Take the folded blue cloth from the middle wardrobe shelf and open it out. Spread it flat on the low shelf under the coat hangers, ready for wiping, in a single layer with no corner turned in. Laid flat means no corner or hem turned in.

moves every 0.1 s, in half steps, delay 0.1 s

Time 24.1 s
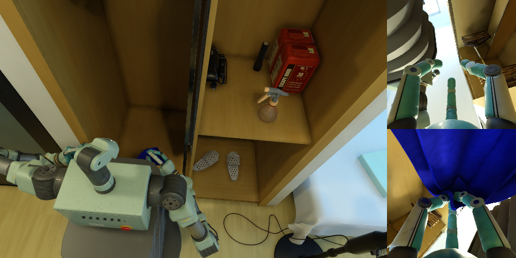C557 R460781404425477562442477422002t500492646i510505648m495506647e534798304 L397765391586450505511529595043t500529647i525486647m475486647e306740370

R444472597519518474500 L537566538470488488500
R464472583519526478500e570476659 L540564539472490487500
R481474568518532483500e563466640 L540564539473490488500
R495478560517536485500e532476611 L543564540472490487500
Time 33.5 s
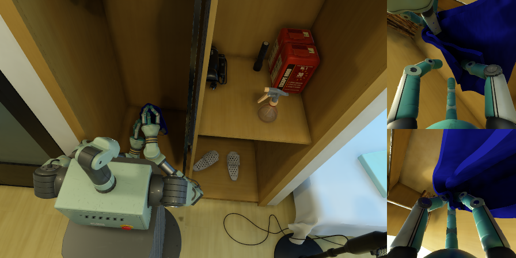C557 R461762454488459591404527500002t500491647i509505648m494504647e518803356 L450794453525435572593537501043t500529647i525486647m475485647e387783400

L501466506
L496472511
hold
R495500504 L494504505500500500500
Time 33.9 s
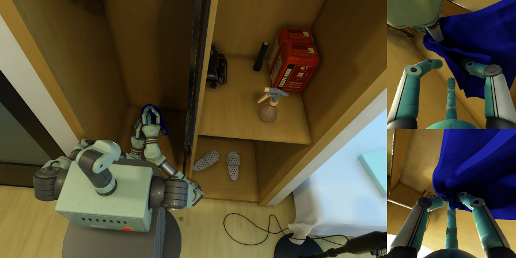C557 R461761453488459591404527500002t500491647i509505648m494504647e518803356 L451791452525435572593537500043t500529647i525486647m475485647e386781401

R495502504
L494506507500500500500
R496502506
hold
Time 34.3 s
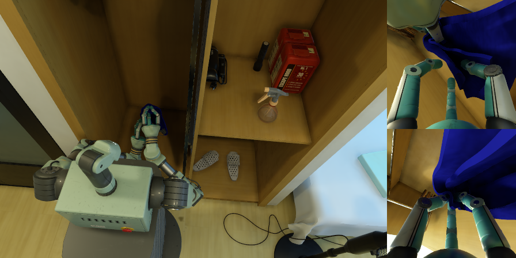C557 R461761453488459591404527500002t500491647i509505648m494504647e517803356 L451791452525435572593537501043t500529647i525486647m475485647e386781401

R498502505 L498502501
L499500494
L501500488
L500500487
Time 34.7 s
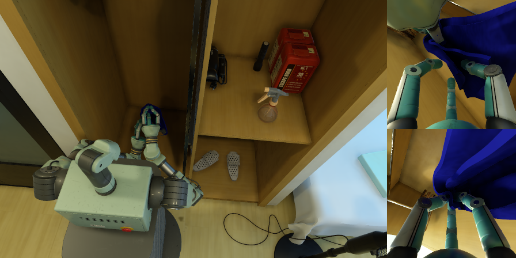C557 R461762454488459591404527500002t500491647i509505648m494504647e518803356 L452791451525435572593537500043t500529647i525486647m475485647e385782401

hold
L497500508
hold
hold
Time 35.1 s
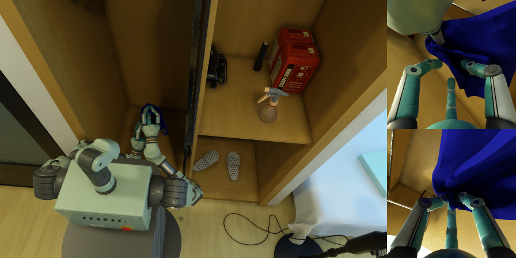C557 R460762454488459591404528500002t500491647i509505648m494504647e518803356 L451792451525436572593537500043t500529647i525486647m475485647e385783401

hold
L499494503
hold
hold
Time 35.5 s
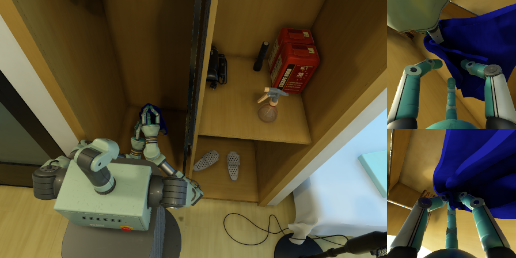C557 R460762454488459591404528500002t500491647i509505648m494504647e518803356 L451792451525436572593537500043t500529647i525486647m475485647e386783400

hold
hold
hold
hold
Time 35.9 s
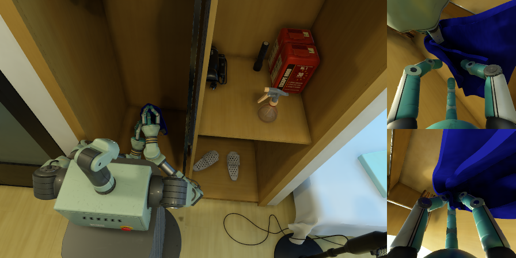C557 R461762454488459591404528500002t500491647i509505648m494504647e518803356 L451792451525436572593537500043t500529647i525486647m475485647e386782400

hold
hold
hold
hold
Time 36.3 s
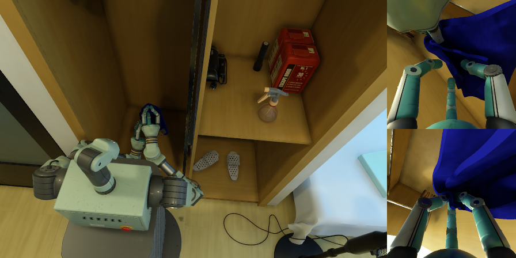C557 R461762454488459591404528500002t500491647i509505648m494504647e518803356 L451792451525436572593537500043t500529647i525486647m475485647e386782400

hold
hold
hold
hold
